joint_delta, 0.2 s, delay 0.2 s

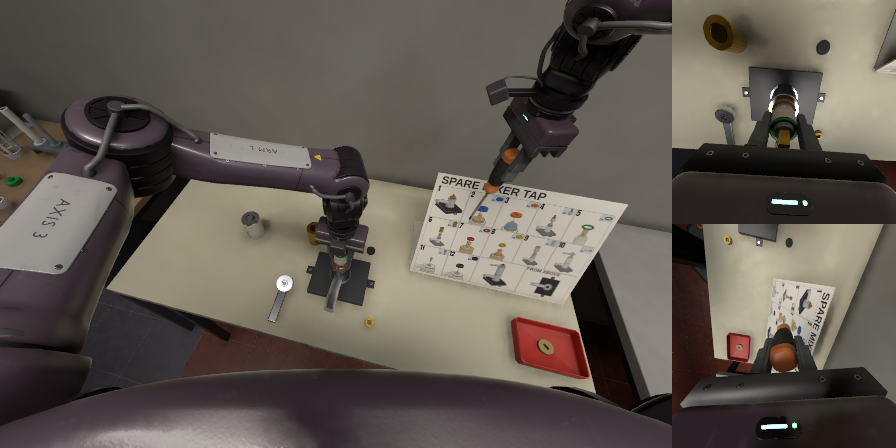R joints 144 42 -145 96 -73 35 -141, 501 -323 383, 0 0 -100, 100 2 0, 29. L joints 92 7 -113 87 -67 2 -24, 446 -14 140, 1 0 -100, -26 -97 -1, 35. Torso joints 854. Base. Head 0 55. Camera 129 -2 734, 57 0 -82, 0 -100 0

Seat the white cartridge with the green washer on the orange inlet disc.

R501500500501499500501471 L507504505508494505502512 B500500500
